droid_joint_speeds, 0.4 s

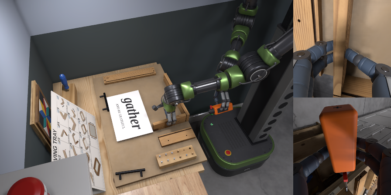R joints -49 -5 94 -8 -84 -36, 350 122 889, 18 62 -77, -4 78 62, 35, tips 0 -26 145, 12 26 146, -12 26 146. L joints -6 33 48 29 -80 91, 650 137 914, 0 20 -98, 0 -98 -20, 8, tips 0 11 142, 12 -15 147, -12 -14 147. Torso joints 784. Base. Camera 940 790 1951, -17 -62 -77, -96 29 -3

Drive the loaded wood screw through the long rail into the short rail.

[0.03, 0.03, -0.03, 0.00, 0.01, -0.03, 0.84, 0.000, 0.000, 0.000, 0.000, 0.000, 0.000, 0.000, 0.000, 0.000, 0.00, 0.00, 0.00, 0.00, 0.00, 0.00, 1.00, 0.000, 0.000, 0.000, 0.000, 0.000, 0.000, 0.000, 0.000, 0.000, 0.000, 0.000, 0.000, 0.000]
